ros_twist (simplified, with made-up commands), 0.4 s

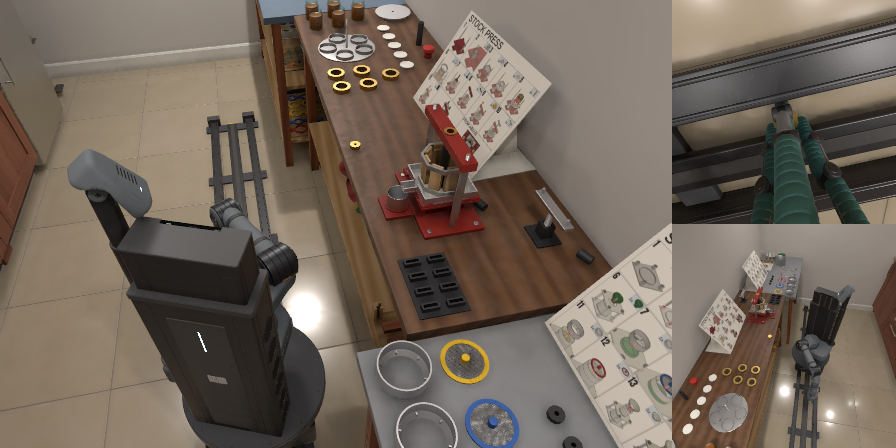R 436 225 16, 0 0 -100, 61 80 0, 27. Base. Camera -630 -391 1648, 68 14 -72, 19 -98 -1

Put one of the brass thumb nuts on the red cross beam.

twist: {linear: {x: -0.005, y: 0.010, z: 0.050}, angular: {x: 0.00, y: 0.00, z: 0.00}}
gripper: {position: 0.018}
cmd_vel: {linear: {x: 0.000, y: 0.000}, angular: {z: 0.000}}
